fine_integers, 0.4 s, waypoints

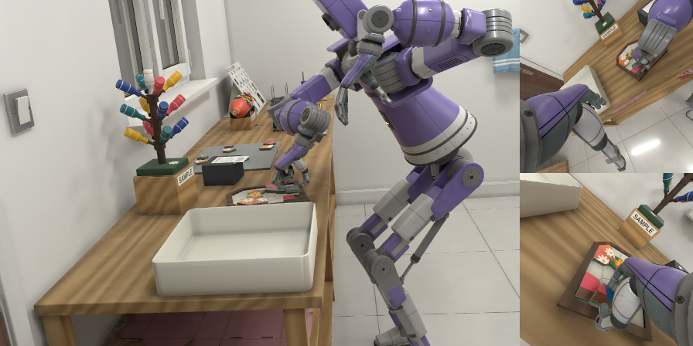R 398 179 30, -10 1 -100, 98 -16 -10, 19, tips 17 22 107, 17 69 108, 6 45 63, -10 43 56. L 232 412 285, -27 18 -94, -94 17 30, 96, tips 15 12 123, 21 -106 124, 4 -106 125, -12 -107 122. Base. Camera 669 1820 560, -10 -96 -27, -99 14 -11
39792,17948,3048,-23344,-19904,1000,1941,1721,2236,10714,1703,6893,10789,636,4462,6300,-999,4276,5590,23151,41241,28501,19104,-23242,-4866,9600,1511,1204,12307,2107,-10568,12423,402,-10621,12529,-1249,-10690,12154,0,0,0

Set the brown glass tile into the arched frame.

39770,17664,2869,-23171,-20119,1003,428,1764,3195,10354,1902,5791,10351,637,4464,6292,-997,4280,5583,23168,41224,28499,19106,-23239,-4863,9600,1511,1204,12307,2107,-10567,12423,402,-10621,12530,-1249,-10690,12154,-9,6,0
